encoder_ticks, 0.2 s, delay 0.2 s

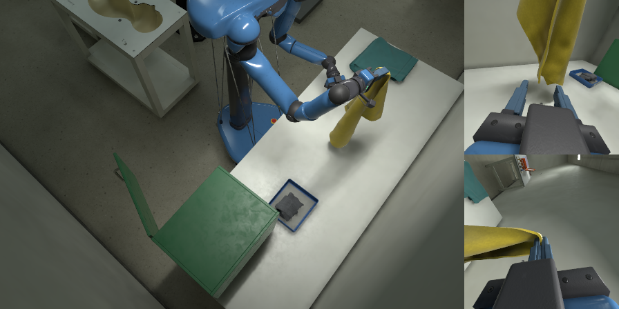R joints 2 52 107 71 -90 -110, 611 -25 1481, 34 93 -12, 4 11 99, 3. L joints 7 -20 110 80 -46 -82, 483 108 1005, 78 -61 -12, -62 -79 1, 54. Torso joints 757. Base. Camera 708 -1012 2608, -27 29 -92, 78 63 -3
2072,2636,3271,2855,1023,798,3,2132,1823,3303,2957,1524,1115,54,757,0,0,2048

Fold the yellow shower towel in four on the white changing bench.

2073,2635,3270,2856,1024,797,0,2080,1898,3228,2973,1550,1104,50,757,0,0,2048
